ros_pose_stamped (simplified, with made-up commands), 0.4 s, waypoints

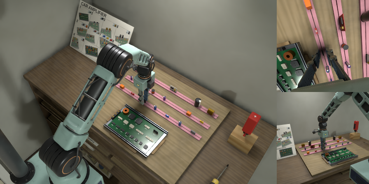R 571 75 48, 0 0 -100, 100 -1 0, 23. Base. Camera -132 -469 1170, 49 41 -77, 63 -77 0
pose: {position: {x: 0.5712, y: 0.0749, z: 0.0479}, orientation: {x: -0.710, y: -0.704, z: 0.001, w: 0.001}}
gripper: {position: 0.0230}
base: {forward: 0.0000, left: 0.0000, turn_left: 0.000}

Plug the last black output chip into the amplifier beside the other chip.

pose: {position: {x: 0.5713, y: 0.0750, z: 0.0481}, orientation: {x: -0.712, y: -0.703, z: 0.004, w: 0.000}}
gripper: {position: 0.0008}
base: {forward: -0.0006, left: 0.0000, turn_left: 0.000}
